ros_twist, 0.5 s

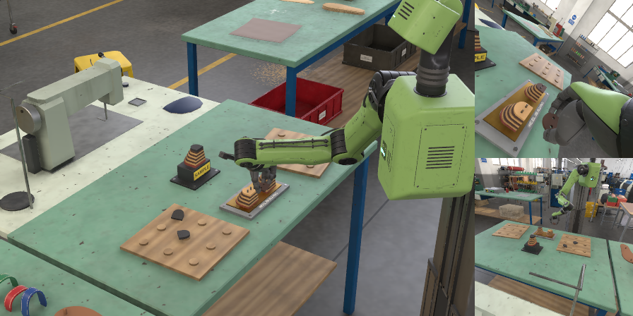R 339 -534 117, -7 -9 -99, -59 -80 11, 31, tips 16 22 124, 23 67 125, 6 69 125, -10 43 56. Base. Camera 567 1332 1283, -7 -87 -49, -100 8 -1

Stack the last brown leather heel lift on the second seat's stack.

twist: {linear: {x: 0.003, y: 0.002, z: 0.001}, angular: {x: 0.00, y: 0.00, z: 0.00}}
gripper: {position: 0.016}
thumb: {thumb_x: 0.000, thumb_y: 0.000, thumb_z: 0.000}
index: {index_x: 0.000, index_y: 0.000, index_z: 0.000}
middle: {middle_x: 0.000, middle_y: 0.000, middle_z: 0.000}
ring: {ring_x: 0.000, ring_y: 0.000, ring_z: 0.000}
cmd_vel: {linear: {x: 0.000, y: 0.000}, angular: {z: -0.048}}
